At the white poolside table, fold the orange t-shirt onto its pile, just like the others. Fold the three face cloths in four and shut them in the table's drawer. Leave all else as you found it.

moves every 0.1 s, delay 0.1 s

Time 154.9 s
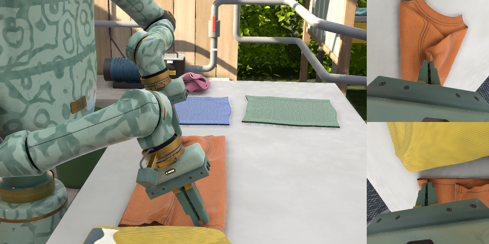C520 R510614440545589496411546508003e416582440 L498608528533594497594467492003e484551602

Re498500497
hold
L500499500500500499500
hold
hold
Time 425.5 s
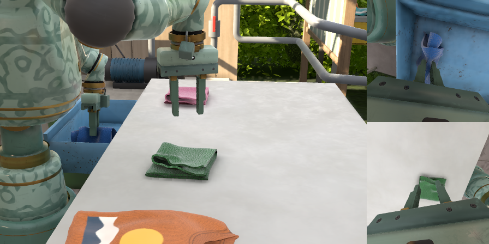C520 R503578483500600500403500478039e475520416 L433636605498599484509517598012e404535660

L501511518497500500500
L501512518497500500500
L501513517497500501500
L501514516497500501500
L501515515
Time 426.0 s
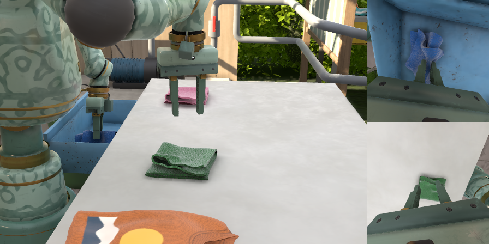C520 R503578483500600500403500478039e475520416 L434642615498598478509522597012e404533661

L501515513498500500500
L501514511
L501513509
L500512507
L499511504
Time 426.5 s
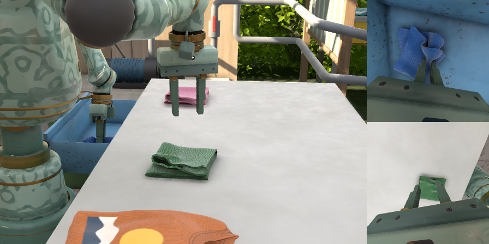C520 R503578483500600500403500478039e475520416 L435650621498597476509524597012e406535660

L499509502
L499506502
hold
hold
hold
L499501501501500500510
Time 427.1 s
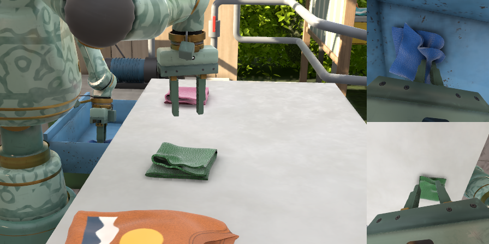C520 R503578483500600500403500478039e475520416 L435653622498597476509524597012e407537659

L499501504501500500518
L500500505501500500500
L500499506501500500512
L501499506501500500500
L501499507502500500512
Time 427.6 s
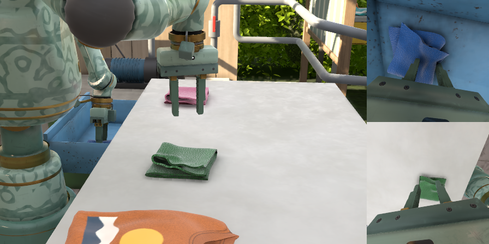C520 R503578483500600500403500478039e475520416 L435653624498597477509523597042e406537659

L501498508
L500497507501500500497
L501492506501500500500
L501485504501500500500
L501480504502500500500
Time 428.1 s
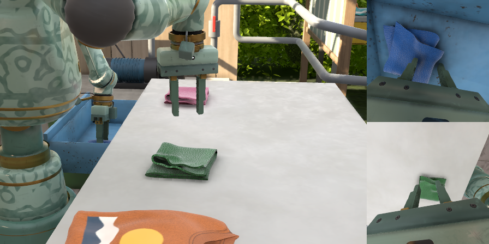C520 R503578483500600500403500478039e475520416 L435651628498598479509521597051e406535660

L502477504
L503475503502500500500
L503474503
L503475503502500500500
L503475502
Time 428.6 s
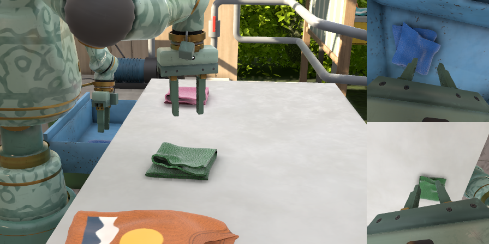C520 R503578483500600500403500478039e475520416 L436639630498598483509518598051e402527664

L504475502502500499500
L504476502
L503479501501500500500
L502482500501500500500
L502489500
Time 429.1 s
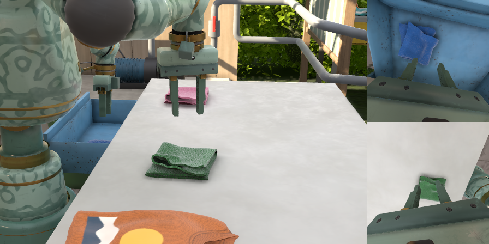C520 R503578483500600500403500478039e475520416 L438626631499599485509515599051e399519667

L501496501
hold
hold
L501491503
L504482507
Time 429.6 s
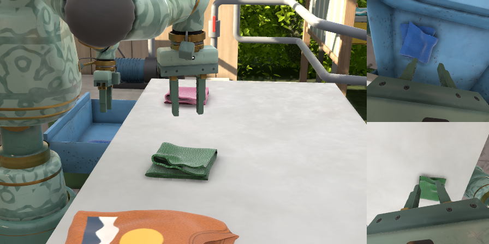C520 R503578483500600500403500478039e475520416 L439624631499599486509514599051e398517668

L507477510
L509476511499500501500
L513476513
L516477513
L519478514499501500500
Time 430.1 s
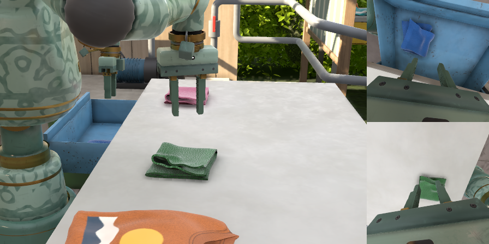C520 R503578483500600500403500478039e475520416 L443612636499599485509515599051e395510669

L522479515
L526481516499500500500
L529483515
L531485515499500500500
L532487514
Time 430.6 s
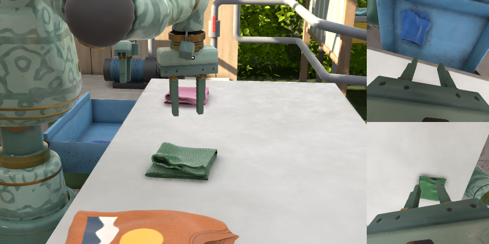C520 R503578483500600500403500478039e475520416 L455602644499599483509517598051e397508669

L533490513499500500500e522505499
L534492513
L536493512
L535496510499500500500
L534498509
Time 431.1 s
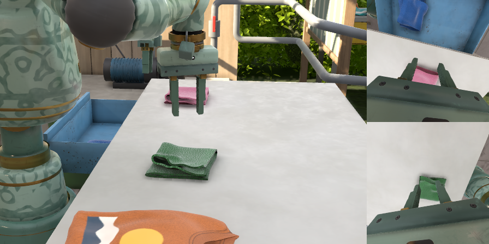C520 R503578483500600500403500478039e475520416 L473596651498598482509518598051e408512669

L534500508
L533501507500500500500
L532503506
L530504504500499500500
L528505503
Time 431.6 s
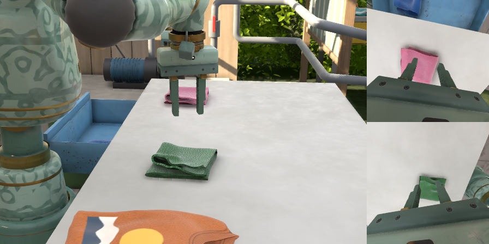C520 R503578483500600500403500478039e475520416 L491596656498598480509520598051e424517664

L525506502499500500500
L522505501
L513503500
hold
L500500500
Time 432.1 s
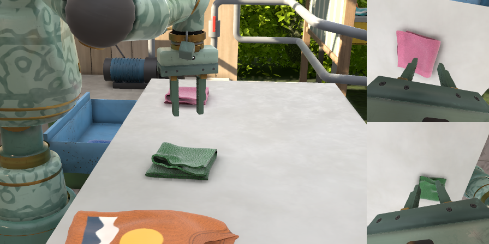C520 R503579483500600500403500478039e475520416 L503599657497598479509521597051e437521657

hold
hold
L501504499
L502509499
L503512499
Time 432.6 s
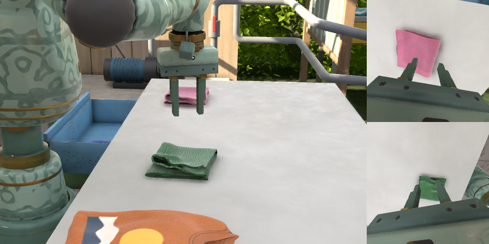C520 R503578483500600500403500478039e475520416 L504599657498598479509521597051e437522657

L503514499
L503515498499500500500
L502516498
L502516498
L501516499
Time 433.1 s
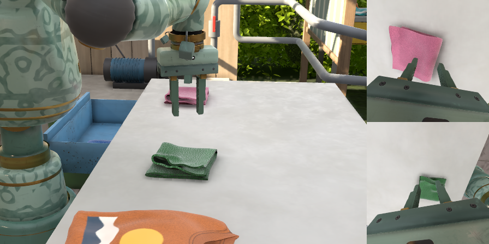C520 R503578483500600500403500478039e475520416 L505607656498598478509522597051e441526652

L501515499
L501514498
L500513499499500500500
L499511499
L499507499
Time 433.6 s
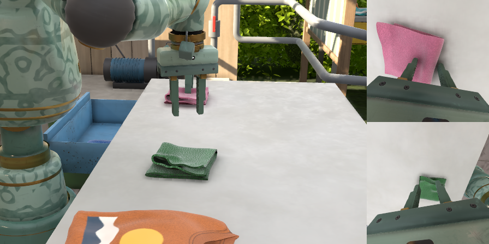C520 R503578483500600500403500478039e475520416 L506615655498597478509523597051e445531647

hold
hold
L499506497499500500496
L499505496499500500490
L499504494
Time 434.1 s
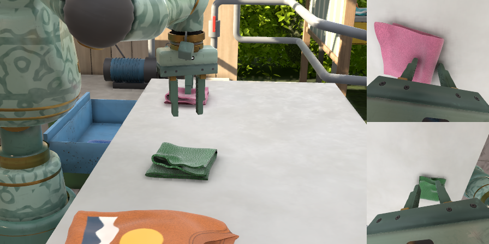C520 R502579483500600500403500478039e475520416 L506615655499598478509522597048e444531647

L499503494499500501490
L498503493499501501490
L498502495500501500490
L498502495
L499502496500500500495
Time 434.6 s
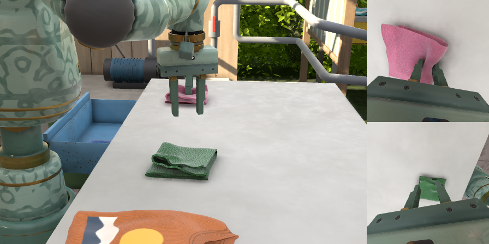C520 R503578483500600500403500478039e475520416 L506615653498597477509523597025e444531648

L499502496
L499501496501500501490
L498501495501500501490
L498501496500500500491
L499502497500500500491
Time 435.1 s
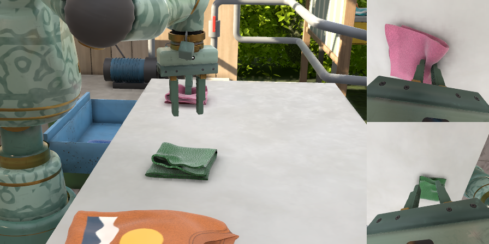C520 R503578483500600500403500478039e475520416 L506614651498597478509523597017e443531649

L499502498500500500493
L499502499500500500493
L499503499500500500493
hold
hold
L499494497
